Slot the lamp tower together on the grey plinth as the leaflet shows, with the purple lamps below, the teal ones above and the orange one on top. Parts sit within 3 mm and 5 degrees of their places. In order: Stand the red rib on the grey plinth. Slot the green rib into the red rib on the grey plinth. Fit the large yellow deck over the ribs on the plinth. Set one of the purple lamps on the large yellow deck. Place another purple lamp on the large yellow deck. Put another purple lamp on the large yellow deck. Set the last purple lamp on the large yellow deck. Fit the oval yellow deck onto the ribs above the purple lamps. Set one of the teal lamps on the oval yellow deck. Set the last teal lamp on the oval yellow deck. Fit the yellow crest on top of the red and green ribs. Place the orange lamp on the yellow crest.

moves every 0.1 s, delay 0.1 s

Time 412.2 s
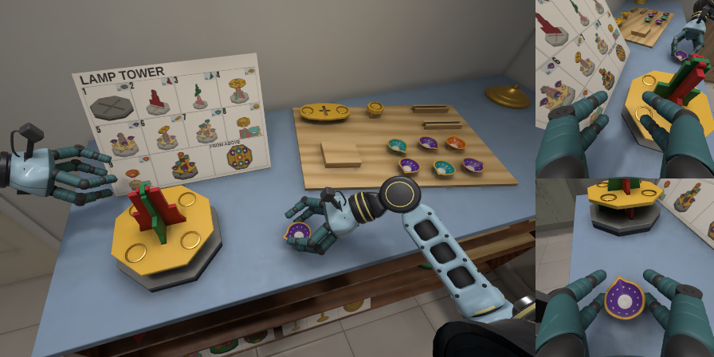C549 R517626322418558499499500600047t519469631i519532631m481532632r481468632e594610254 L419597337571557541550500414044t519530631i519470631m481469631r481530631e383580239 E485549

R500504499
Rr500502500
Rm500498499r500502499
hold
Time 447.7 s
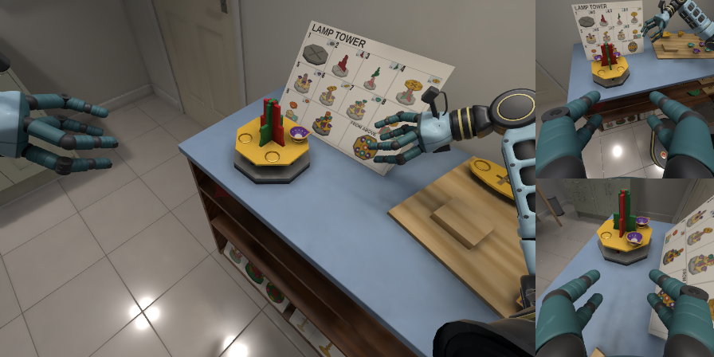C549 R565596362426557534542500591063t519460631i519540631m481540631r481460631e605596273 L438563326571557542550500414063t519540631i519460631m481460631r481540631e379568240 E485549

B497499485
B495497468
B492496452
B490495440
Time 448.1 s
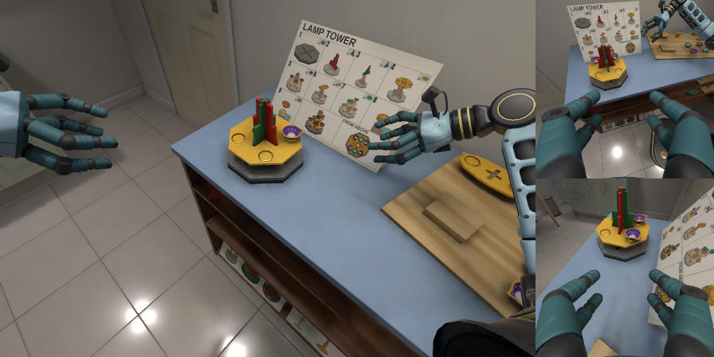C549 R565596362426558534542500591063t519460631i519540631m481540631r481460631e607596270 L438563326571557542550500414063t519540631i519460631m481460631r481540631e380568242 E485549

B488494432
B488494429
B488494431
B489495438
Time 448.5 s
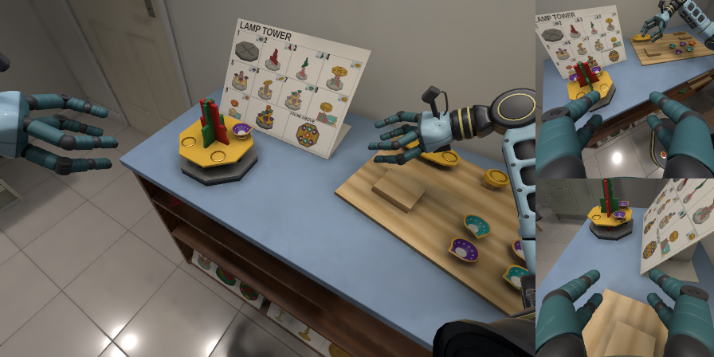C549 R565596362426557534542500591063t519460631i519540631m481540631r481460631e606596270 L438563326571557541550500414063t519540631i519460631m481460631r481540631e379568242 E485549

B491496450
B494497465
B497498482
B499498489
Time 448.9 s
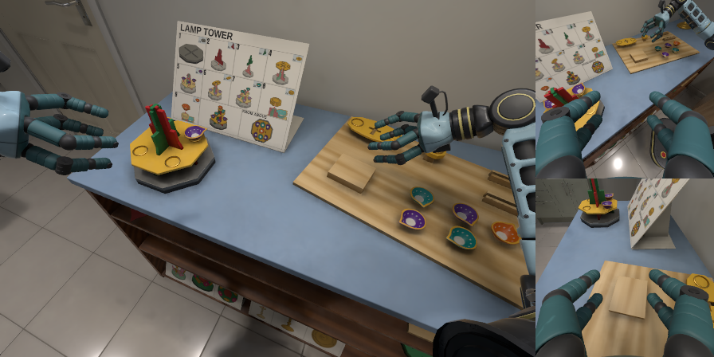C549 R565596362426557534542500591063t519460631i519540631m481540631r481460631e604596273 L438562327571557541550501414063t519540631i519460631m481460631r481540631e378568240 E485549

B500496481
B500493465
B499490449
B499487438
